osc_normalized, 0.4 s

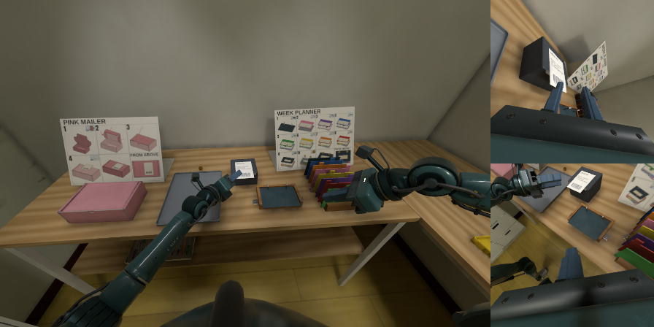R 416 -260 205, 44 51 -74, 76 -65 1, 0. L 615 -4 123, 79 -59 -14, -28 -56 78, 34. Base. Head -4 38. Camera 116 -6 570, 79 -6 -61, -7 -100 0

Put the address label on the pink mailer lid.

[0.000, 0.000, 0.000, 0.000, 0.000, 0.000, 1.00, 0.016, -0.017, -0.043, -0.150, 0.073, 0.014, 0.42, 0.000, 0.000, 0.000, 0.000, 0.000]
